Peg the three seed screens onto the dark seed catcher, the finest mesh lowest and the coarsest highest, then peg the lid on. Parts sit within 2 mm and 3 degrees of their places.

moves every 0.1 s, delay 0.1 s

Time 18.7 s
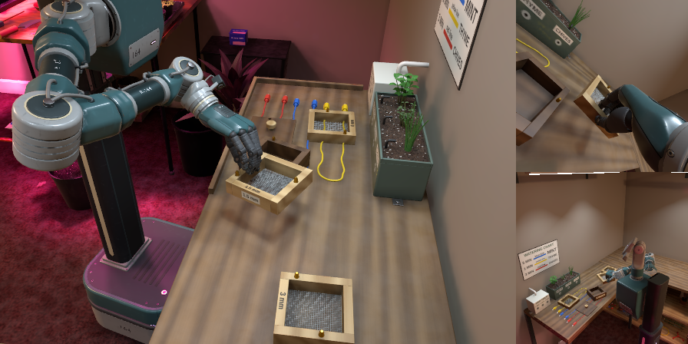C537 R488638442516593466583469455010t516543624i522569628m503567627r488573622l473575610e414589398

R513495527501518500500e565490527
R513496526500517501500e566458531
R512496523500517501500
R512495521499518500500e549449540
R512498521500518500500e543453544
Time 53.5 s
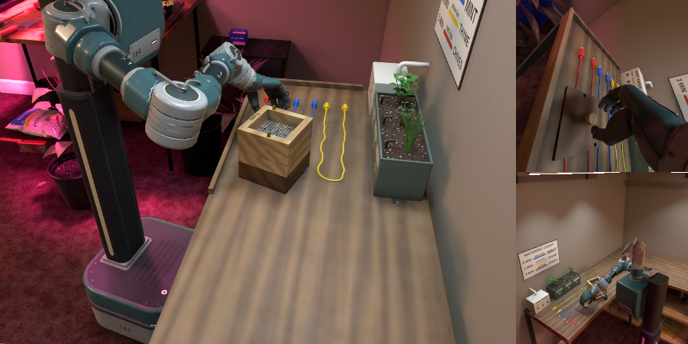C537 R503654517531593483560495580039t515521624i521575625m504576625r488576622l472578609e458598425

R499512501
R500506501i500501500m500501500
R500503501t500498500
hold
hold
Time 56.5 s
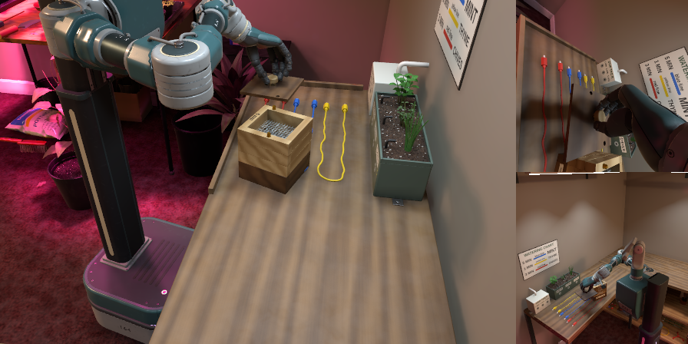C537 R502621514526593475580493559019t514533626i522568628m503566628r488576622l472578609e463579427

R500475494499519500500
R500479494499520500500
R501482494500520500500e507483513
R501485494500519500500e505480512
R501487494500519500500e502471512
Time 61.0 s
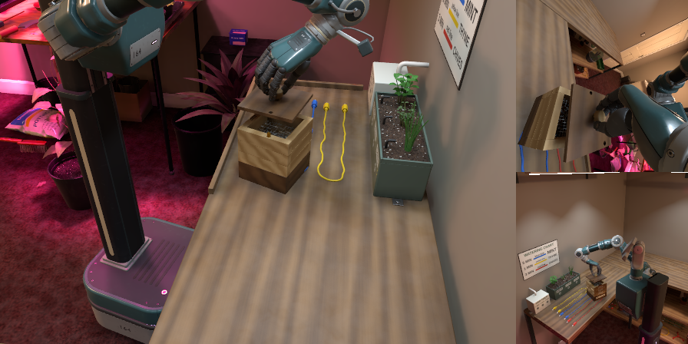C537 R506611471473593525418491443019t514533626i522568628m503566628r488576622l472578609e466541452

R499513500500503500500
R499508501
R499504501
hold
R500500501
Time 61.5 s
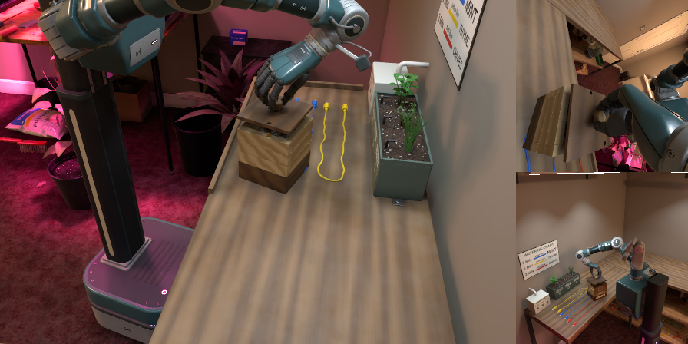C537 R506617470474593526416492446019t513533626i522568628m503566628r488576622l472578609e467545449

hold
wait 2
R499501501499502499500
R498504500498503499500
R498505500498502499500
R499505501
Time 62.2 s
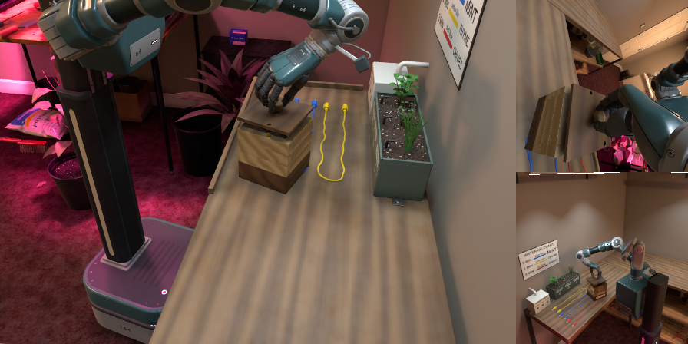C537 R506618470476594525415492448019t513533626i522568628m503566628r488576622l472578609e467545448

R500505502
R500505502
R499504502
R499504502
R499505502
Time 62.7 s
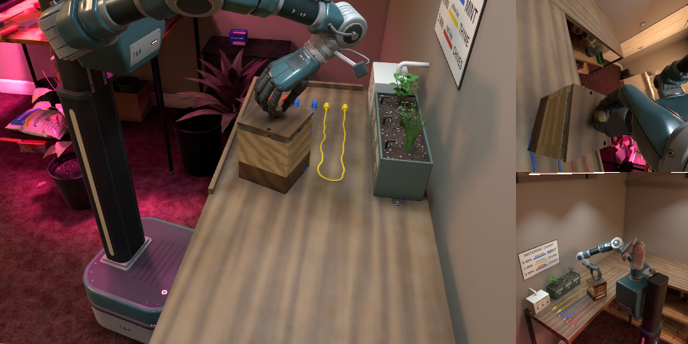C537 R506621470476594524415492449019t513533626i522568628m503566628r488576622l472578609e468547448

R499505502
R499504502
R499502501
hold
hold
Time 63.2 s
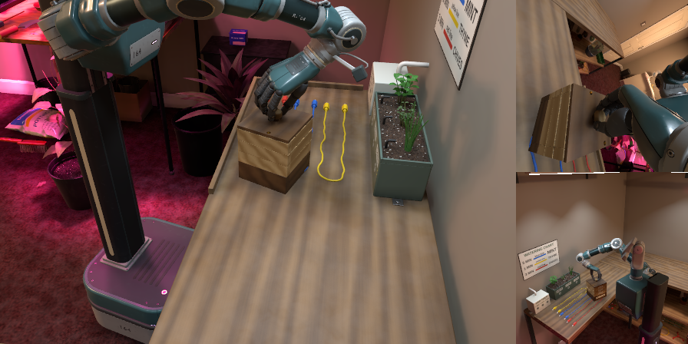C537 R506623470476594524415492449019t513533626i522568628m503566628r488576622l472578609e468548448

Rt501502499i500495499m500495498
Rt501500500i500500501m500499500
R500500502t500499500i500501500m500501500r500501500l500501500
Rt500499500i500502500m500502500r500502500l500502500
Rt500499500i500503499m500503500r500503500l500503500
R499499501t500498499i500503499m500503499r500504500l500504500
Rt501493499i499504498m501506498r500508500l500509500
R499496501t501497499i499498498m501501498r500504500l500505500
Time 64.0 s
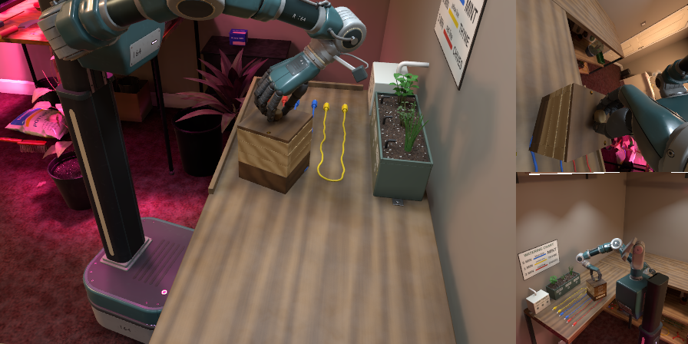C537 R506623470476594524415491449025t514530626i522571628m503569628r488579622l472581610e468548448

R499491501t501494500i499501499m501504499r500508500l501504500
R499482501t501492499i500505499m500507499r500511500l500508497
R498471501t501487499i500511499m500513499r500516500l500514495
R495462502t500485499i500513499m500515499r500513500l500513494e491480503
R489455503t500489500m500509500r500509500e485467509
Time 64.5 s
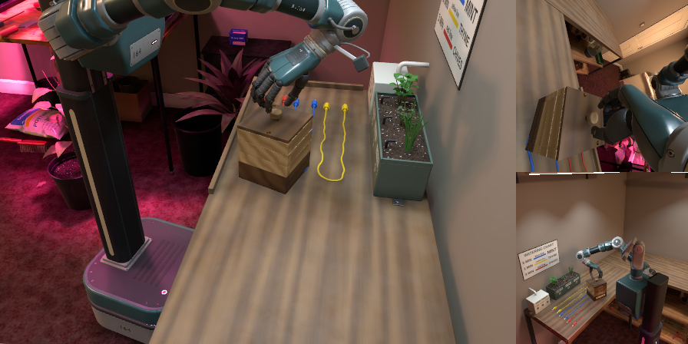C537 R506616470476594524415492449043t515519625i521576626m504578625r488593622l473593608e466544448

R481459504m500503500r500503500l499505498e481464510
R475470504r500499500l499502499e480475497
R476484503r500497500l499500500e484488487
R482493502r500496500l500498501e489494488
R488498502r500496500l500497502
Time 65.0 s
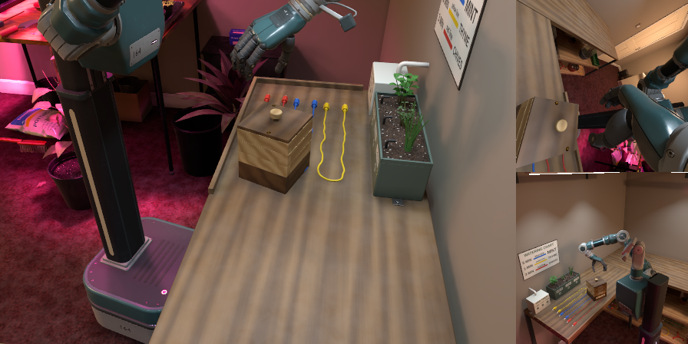C537 R497598471477594524414492449063t515508625i521586625m504586625r488600622l472601604e457530448

R494499503r500495500l501496502
Rr500495500l500496502
Rr500495500l500496502
Rr500496500l500496502
R499500501r500496500l500496502
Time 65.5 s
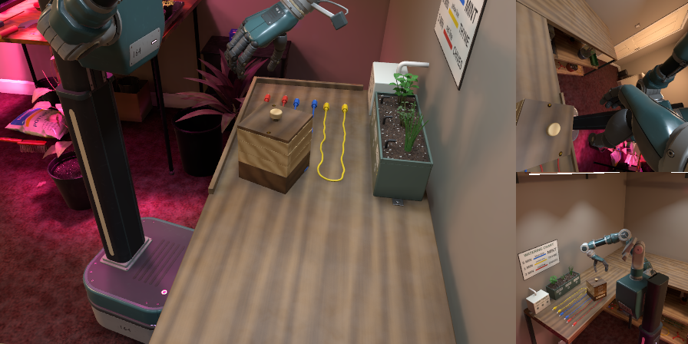C537 R494597471476594524414492449063t515508625i521586625m504586625r488592622l472595607e455529446

Rr500496500l500496501
Rr500496500l500496501
Rl499500500
Rl499503499
Rl499503499
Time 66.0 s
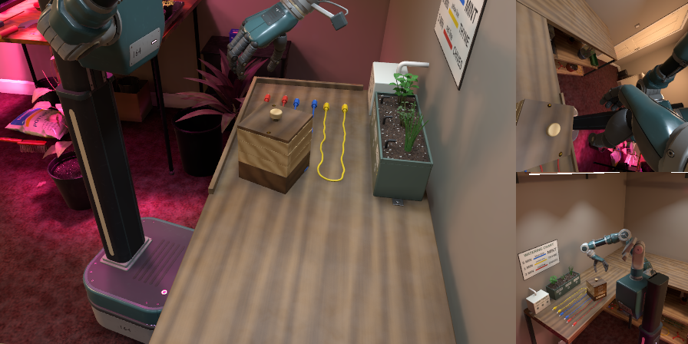C537 R494598471476594524414492449063t515508625i521586625m504586625r488587622l472587610e455529446

Rl500503499
hold
hold
hold
hold
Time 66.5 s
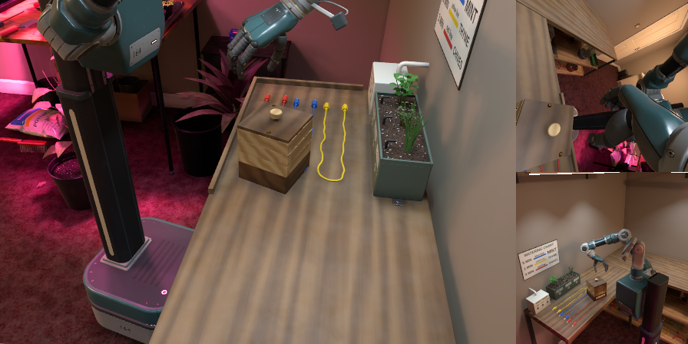C537 R494598471476594524414492449063t515508625i521586625m504586625r488587622l472589609e455529446

done
